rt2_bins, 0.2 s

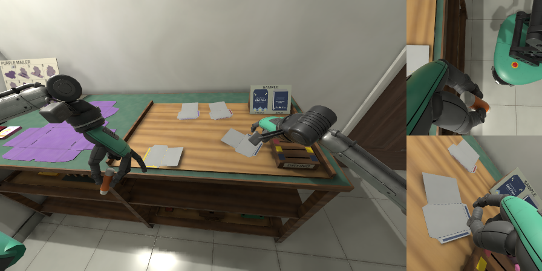R 583 -38 832, 18 -3 -98, 88 45 14, 0, tips 33 78 94, 29 110 121, 6 40 64, -10 37 58, -22 38 54. L 298 340 891, -58 20 -79, -47 70 53, 12, tips 15 -31 124, 21 -59 127, 4 -58 126, -20 -135 106, -20 -37 55. Base. Head 18 29. Camera 190 28 1204, 69 27 -67, 30 -95 -7

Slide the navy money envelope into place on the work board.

0 125 133 120 121 125 129 255 128 128 128 128 128 128 128 128 128 128 128 128 128 128 128 128 128 128 128 128 128 255 128 128 128 128 128 128 128 128 128 128 128 128 128 128 128 128 128 128 128 128
